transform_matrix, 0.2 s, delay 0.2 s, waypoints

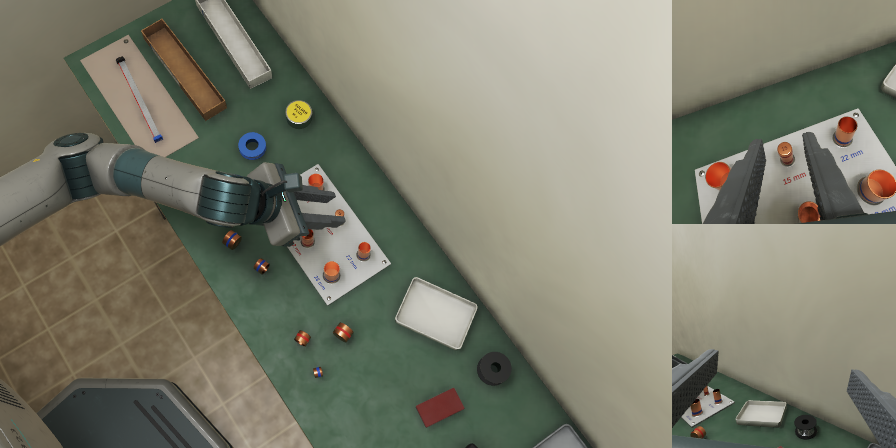R 478 -538 285, 84 54 -7, 51 -82 -24, 128. L 694 -36 86, 61 -27 -75, -41 -91 0, 38. Camera 342 -375 1338, 25 23 -94, 71 -70 2
right matrix: 0.189 0.513 0.838 0.478 -0.165 -0.824 0.542 -0.538 0.968 -0.240 -0.071 0.285; gripper: 0.128
left matrix: 0.681 -0.408 0.608 0.694 -0.305 -0.913 -0.271 -0.036 0.666 0.000 -0.746 0.086; gripper: 0.038

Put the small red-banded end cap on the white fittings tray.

right matrix: 0.188 0.513 0.838 0.478 -0.164 -0.824 0.542 -0.538 0.968 -0.239 -0.071 0.285
left matrix: 0.670 -0.421 0.612 0.710 -0.309 -0.907 -0.286 -0.042 0.675 0.003 -0.738 0.056; gripper: 0.035
